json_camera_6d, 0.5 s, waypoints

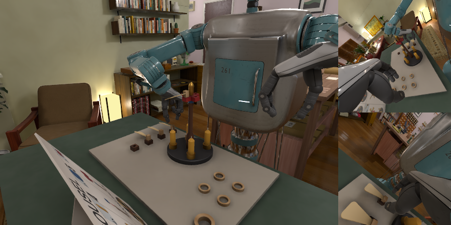R 14 21 792, 0 95 31, 78 -20 59, 18, tips 15 24 125, 15 70 126, 6 44 74. L 242 -4 412, 2 93 36, 92 12 -36, 36, tips 15 -21 124, 24 -72 125, 7 -72 125. Base. Camera 382, -2 -93 -36
{"right": {"position": [0.014, 0.021, 0.792], "rotation": [-0.621, -0.243, 0.745, 0.784, -0.198, 0.588], "gripper": 0.018, "thumb": [0.015, 0.024, 0.125], "index": [0.015, 0.070, 0.126], "middle": [0.006, 0.044, 0.074]}, "left": {"position": [0.242, -0.004, 0.412], "rotation": [0.383, -0.336, 0.861, 0.924, 0.122, -0.363], "gripper": 0.036, "thumb": [0.015, -0.021, 0.124], "index": [0.024, -0.072, 0.125], "middle": [0.007, -0.072, 0.125]}, "base": [0.000, 0.000, 0.000]}

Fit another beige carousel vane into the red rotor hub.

{"right": {"position": [0.015, 0.051, 0.806], "rotation": [-0.680, -0.223, 0.699, 0.733, -0.222, 0.642], "gripper": 0.018, "thumb": [0.016, 0.024, 0.125], "index": [0.015, 0.071, 0.126], "middle": [0.006, 0.044, 0.074]}, "left": {"position": [0.242, -0.004, 0.412], "rotation": [0.383, -0.336, 0.861, 0.924, 0.122, -0.363], "gripper": 0.037, "thumb": [0.015, -0.021, 0.124], "index": [0.024, -0.072, 0.126], "middle": [0.007, -0.072, 0.125]}, "base": [0.000, 0.000, 0.000]}
